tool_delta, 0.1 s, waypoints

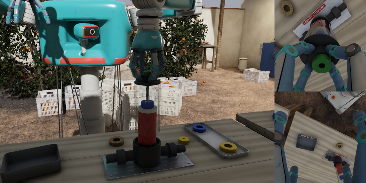R -389 -41 820, 0 100 1, 100 0 -5, 126, tips 0 -73 123, 72 0 123, 0 72 123, -72 0 123. L 29 119 600, 0 100 1, 93 0 36, 28, tips 0 21 122, 21 0 122, 0 -21 122, -20 0 121. Base. Camera 386, 0 26 97, 100 0 0

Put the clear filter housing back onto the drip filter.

R500499500500499500500 L501498514500500500486t500469478i458500464m500541464r540500466 B500500500
